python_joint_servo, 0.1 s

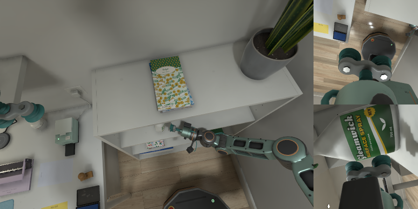R joints 66 15 55 68 -44 -2 -9, 616 66 803, 50 87 -4, -2 -4 -100, 40. L joints 161 9 -11 60 -28 -100 14, 529 351 1383, 0 0 -100, 0 -100 0, 40. Torso joints 667. Camera 395 131 1620, 41 -2 -91, -19 -98 -6
right.servo_j([1.143, 0.254, 0.952, 1.191, -0.764, -0.030, -0.152])
right.gripper.move(0.040)
left.servo_j([2.806, 0.156, -0.187, 1.053, -0.482, -1.749, 0.247])
left.gripper.move(0.040)
torso.move(0.667)

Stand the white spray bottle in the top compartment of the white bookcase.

right.servo_j([1.160, 0.332, 0.899, 1.389, -0.827, 0.042, -0.257])
left.servo_j([2.806, 0.156, -0.188, 1.053, -0.483, -1.749, 0.246])
